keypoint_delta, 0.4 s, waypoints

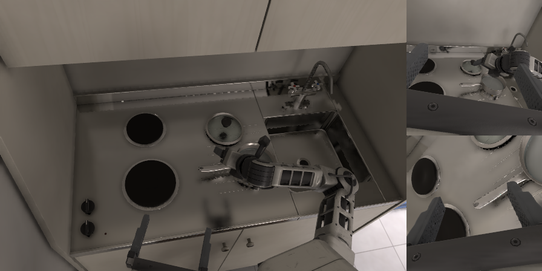R 156 847 508, -25 71 66, 91 41 -10, 80. L 0 594 188, 19 9 98, 98 0 -19, 110. Camera 1039, 7 82 56, 100 -9 0

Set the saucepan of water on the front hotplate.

R467529524578535517554513449 L500500500
